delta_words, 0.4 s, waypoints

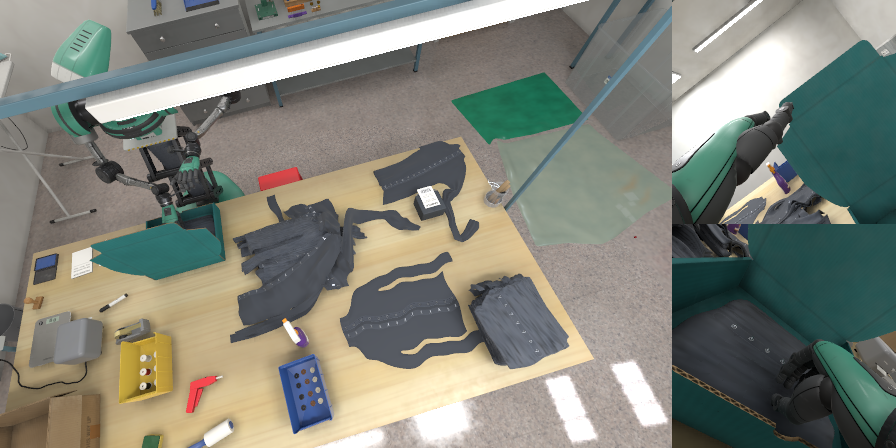R -918 1415 701, 6 98 -21, 26 -22 -94, 14, tips 15 33 124, 21 62 126, 4 62 125, -13 63 121, -27 65 109. L -713 1097 727, 6 70 -71, -6 71 70, 0, tips 64 -95 79, 23 -80 105, 5 -84 111, -13 -79 106, -32 -68 91. Base. Camera 1450, -7 90 44, 100 8 0

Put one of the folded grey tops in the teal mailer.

R up 12 near 1 tipnear 1 open 3t500497501i500500500m500500500r500500500l500500500 L right 0t499500500i500499500m500500500r500500500 B500500500
